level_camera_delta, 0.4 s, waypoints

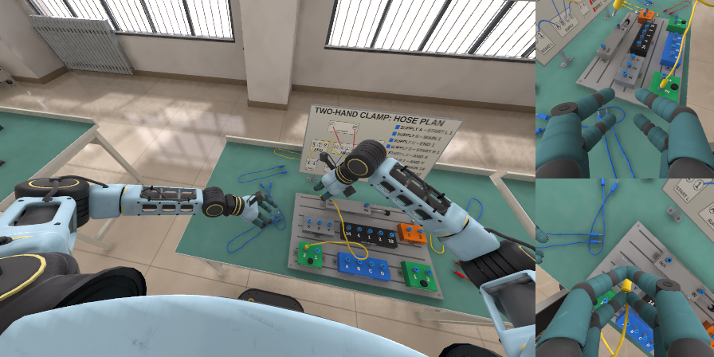R 188 514 320, -15 97 20, 85 2 53, 0, tips 19 -3 130, 19 6 133, -19 8 131, -19 -3 132. L 16 589 279, 78 61 13, 16 0 -99, 23, tips 19 20 131, 19 -19 131, -19 -19 131, -19 19 131. Base. Camera 765, 0 81 59, 100 0 0

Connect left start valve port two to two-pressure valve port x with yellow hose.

R501544504462577491501t500532474i500453453m500454457r500545454 L499500500500500500499t500500500i500500500m500501500r500499500 B500500500
